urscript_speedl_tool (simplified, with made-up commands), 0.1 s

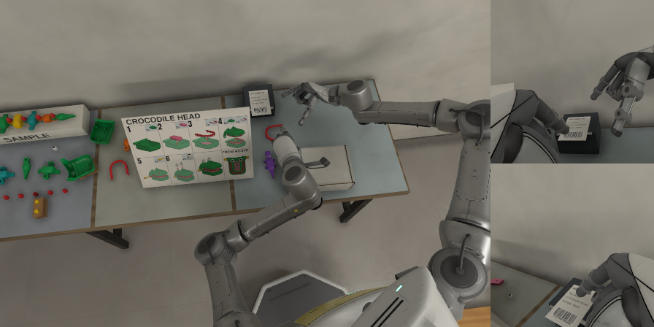R 146 1016 641, -64 72 -27, -42 -2 91, 73, tips 9 -10 133, 16 112 134, 7 47 80, -10 44 71. L 136 1016 503, 24 86 45, 54 27 -80, 73, tips 9 11 133, 17 -111 135, 7 -47 80, -11 -44 71. Base. Camera 1209, -2 92 39, 100 2 0

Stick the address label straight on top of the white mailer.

right: speedl(in_tool([0.001, 0.004, 0.007, 0.04, -0.13, -0.20]), a=5)
right: rq_move(103)
right: set_thumb([0.000, 0.040, 0.000])
right: set_index([0.000, -0.040, 0.000])
right: set_middle([0.000, 0.000, 0.000])
right: set_ring([0.000, 0.000, 0.000])
left: speedl(in_tool([-0.021, 0.008, -0.002, -0.20, 0.13, 0.06]), a=5)
left: rq_move(97)
left: set_thumb([0.000, -0.030, 0.000])
left: set_index([-0.010, 0.040, 0.000])
left: set_middle([0.000, 0.000, 0.000])
left: set_ring([0.000, 0.000, 0.000])
set_base([0.000, 0.000, 0.00])
